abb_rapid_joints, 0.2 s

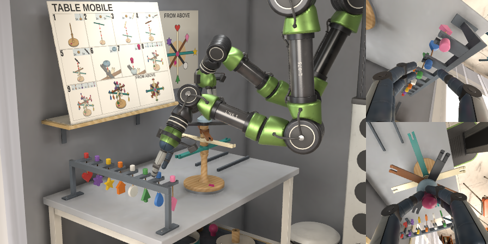R joints -40 17 111 -31 -100 -138, 487 48 1045, -2 3 -100, -96 26 2, 6, tips 0 -12 143, 12 5 143, -12 16 147. L joints 17 -13 122 -31 -89 -80, 434 365 927, 45 -2 -89, -35 92 -20, 41, tips 0 29 145, 12 -28 147, -12 -28 147. Torso joints 697. Base. Camera -535 1478 1405, 60 -77 -22, -79 -62 0
T_ROB_R: MoveAbsJ [-39.5,17.0,110.6,-30.7,-100.2,-137.7], vmax, fine, tool0;
T_ROB_R: g_MoveTo 5.9;
T_ROB_R: Set_thumb [0.0,-12.5,143.4];
T_ROB_R: Set_index [11.5,4.9,143.4];
T_ROB_R: Set_middle [-11.5,16.2,147.1];
T_ROB_L: MoveAbsJ [17.1,-13.2,122.2,-30.6,-89.4,-80.2], vmax, fine, tool0;
T_ROB_L: g_MoveTo 40.7;
T_ROB_L: Set_thumb [0.0,29.4,145.4];
T_ROB_L: Set_index [11.5,-28.2,146.5];
T_ROB_L: Set_middle [-11.5,-28.4,146.8];
Set_torso [696.8];
Set_base [0.0,0.0,0.0];

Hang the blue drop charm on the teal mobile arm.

T_ROB_R: MoveAbsJ [-39.7,17.2,110.8,-30.8,-100.4,-137.8], vmax, fine, tool0;
T_ROB_R: g_MoveTo 0.0;
T_ROB_R: Set_thumb [0.0,9.8,131.8];
T_ROB_R: Set_index [11.5,-6.2,137.6];
T_ROB_R: Set_middle [-11.5,-8.5,136.6];
T_ROB_L: MoveAbsJ [17.1,-13.4,120.5,-30.7,-87.7,-79.2], vmax, fine, tool0;
T_ROB_L: g_MoveTo 37.7;
T_ROB_L: Set_thumb [0.0,26.3,145.4];
T_ROB_L: Set_index [11.5,-25.1,146.5];
T_ROB_L: Set_middle [-11.5,-25.3,146.8];
Set_base [-0.1,0.0,0.0];
